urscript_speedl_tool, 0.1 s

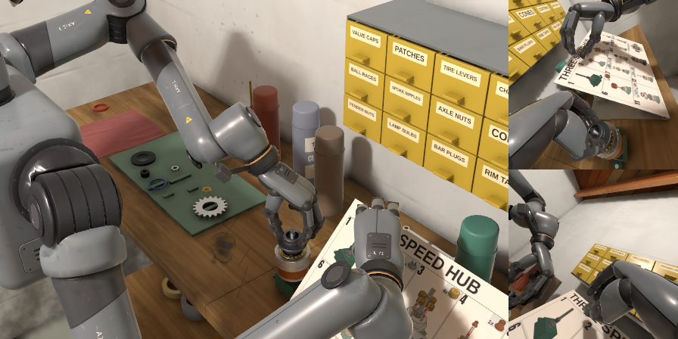R 151 650 815, 16 56 81, 9 -83 55, 12, tips 17 32 124, 25 61 124, 6 61 124, -14 61 121. L 33 745 928, -2 100 -4, -95 -1 33, 27, tips 17 -24 124, 25 -67 126, 6 -67 125, -14 -43 56. Base. Camera 1780, -3 54 84, 100 5 0

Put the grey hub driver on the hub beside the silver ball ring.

speedl(in_tool([0.000, 0.000, 0.000, 0.00, 0.00, 0.00]), a=5) # right
rq_move(222) # right
set_thumb([0.000, 0.000, 0.000]) # right
set_index([0.000, 0.000, 0.000]) # right
set_middle([0.000, 0.000, 0.000]) # right
set_ring([0.000, 0.000, 0.000]) # right
speedl(in_tool([-0.002, 0.009, 0.001, 0.03, 0.11, -0.07]), a=5) # left
rq_move(223) # left
set_thumb([0.000, 0.000, 0.000]) # left
set_index([0.000, 0.000, 0.000]) # left
set_middle([0.000, 0.000, 0.000]) # left
set_ring([0.000, 0.000, 0.000]) # left
set_base([0.000, 0.000, 0.00])
